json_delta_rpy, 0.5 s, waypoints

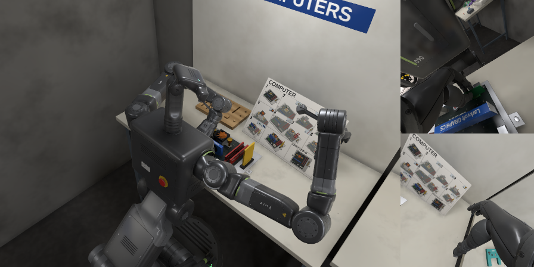R 341 -443 334, 0 0 -100, 100 0 0, 96, tips 15 -12 123, 21 106 124, 4 106 125, -13 107 122, -28 104 102. L 239 60 66, -7 9 -99, 100 3 -7, 0, tips 15 -40 124, 24 -54 126, 6 -55 124, -10 -43 56, -22 -42 51. Base. Camera -500 -641 1110, 53 49 -69, 69 -73 1

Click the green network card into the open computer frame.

{"right": {"position": {"x": 0.4, "y": -0.1, "z": -0.4}, "rotation": {"roll": 0.0, "pitch": 0.1, "yaw": 0.0}}, "left": {"position": {"x": 0.5, "y": 0.2, "z": -0.2}, "grip": 0.16, "thumb": {"thumb_x": 0.0, "thumb_y": 7.3, "thumb_z": -0.2}, "index": {"index_x": 0.1, "index_y": -8.5, "index_z": -1.3}, "middle": {"middle_x": 0.1, "middle_y": -6.5, "middle_z": 0.7}, "ring": {"ring_x": 0.1, "ring_y": 1.9, "ring_z": 5.2}, "little": {"little_x": 0.8, "little_y": 3.6, "little_z": 5.2}}}
